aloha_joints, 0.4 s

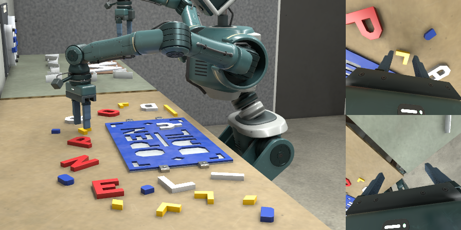R joints 21 122 -2 100 -57 103 -142, 301 -474 230, 0 0 -100, -51 -86 0, 110. L joints 111 29 -119 73 -67 79 -122, 562 202 34, 0 0 -100, 36 -93 0, 52. Torso joints 245. Base. Camera 683 1656 422, -26 -93 -25, -96 27 0
[1.945, 0.508, -2.082, 1.277, -1.162, 1.374, -2.128, 0.47, 0.361, 2.121, -0.043, 1.743, -0.989, 1.803, -2.483, 1.00, 0.245, 0.000, 0.000, 0.000]

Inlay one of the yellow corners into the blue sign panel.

[1.924, 0.515, -2.088, 1.293, -1.177, 1.347, -2.119, 0.47, 0.361, 2.121, -0.043, 1.743, -0.989, 1.803, -2.483, 1.00, 0.245, 0.000, 0.000, 0.000]
